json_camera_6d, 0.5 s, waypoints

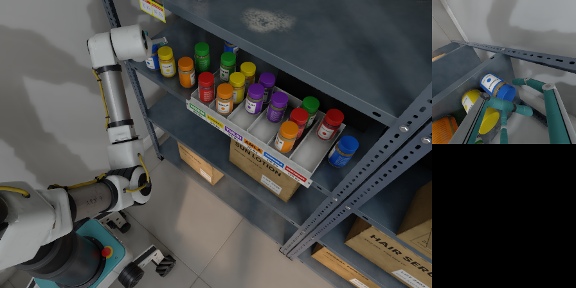R -246 -327 1011, -11 -24 96, 15 -96 -23, 83, tips 0 54 154, 25 14 199, -52 30 199. Base. Camera 1573, 0 -52 -85
{"arm": {"position": [-0.246, -0.327, 1.011], "rotation": [-0.983, -0.121, -0.140, 0.151, -0.963, -0.225], "gripper": 0.083, "thumb": [0.000, 0.054, 0.154], "index": [0.025, 0.014, 0.199], "middle": [-0.052, 0.030, 0.199]}, "base": [0.000, 0.000, 0.000]}

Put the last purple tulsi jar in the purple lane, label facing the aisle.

{"arm": {"position": [-0.206, -0.315, 0.964], "rotation": [-0.958, -0.285, -0.043, 0.286, -0.925, -0.249], "gripper": 0.083, "thumb": [0.000, 0.054, 0.154], "index": [0.025, 0.015, 0.199], "middle": [-0.052, 0.030, 0.200]}, "base": [0.000, 0.000, 0.000]}
